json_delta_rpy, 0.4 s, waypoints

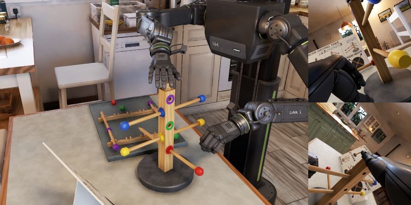R 589 187 256, 21 30 -93, 53 77 36, 25, tips 46 87 62, 22 121 81, 3 130 84, -15 122 82, -34 103 71. L 541 301 101, 49 -32 -81, -87 -10 -49, 18, tips 12 -4 105, 17 -33 95, 4 -35 95, -8 -29 83, -18 -34 80. Base. Camera 1090 821 611, -53 -73 -44, -81 59 0

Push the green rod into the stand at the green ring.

{"right": {"position": {"x": -0.5, "y": -1.8, "z": -14.4}, "rotation": {"roll": -2.6, "pitch": 2.0, "yaw": 0.0}, "grip": 0.13, "index": {"index_x": -19.0, "index_y": -11.0, "index_z": 8.0}, "middle": {"middle_x": 21.0, "middle_y": -26.0, "middle_z": 18.0}, "ring": {"ring_x": 0.1, "ring_y": 0.1, "ring_z": -0.1}, "little": {"little_x": -0.1, "little_y": -0.7, "little_z": 0.8}}, "left": {"position": {"x": -80.4, "y": -64.9, "z": -42.4}, "rotation": {"roll": -1.7, "pitch": 2.8, "yaw": -6.8}, "thumb": {"thumb_x": -0.1, "thumb_y": -0.2, "thumb_z": 0.0}, "index": {"index_x": 0.0, "index_y": 0.6, "index_z": 0.6}, "middle": {"middle_x": 0.3, "middle_y": 0.3, "middle_z": -0.2}, "ring": {"ring_x": -0.1, "ring_y": 0.1, "ring_z": 0.0}, "little": {"little_x": 0.9, "little_y": -0.1, "little_z": 0.2}}}
